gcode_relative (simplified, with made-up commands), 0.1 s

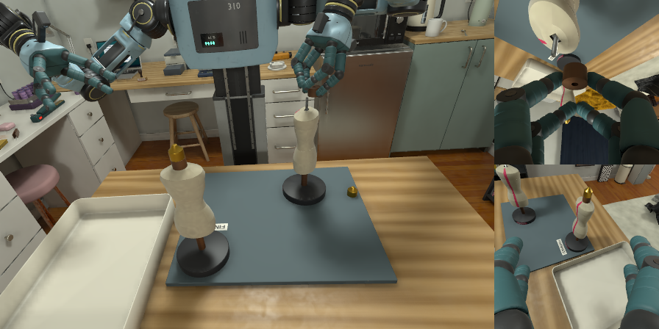R 496 -256 1158, 40 75 -52, 91 -39 13, 112, tips 19 -66 131, 19 66 131, -19 66 131, -19 -66 131. L 468 205 1120, 35 -40 -85, 75 66 1, 19, tips 19 15 131, 19 -20 131, -19 -6 127, -19 6 128. Base. Camera 1032 118 1322, -82 -8 -56, -4 100 -9

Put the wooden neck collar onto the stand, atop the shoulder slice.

T2 G91 G1 X-3.6 Y-1.3 Z-1.9 A-0.3 B0.2 C-0.8 S4.7
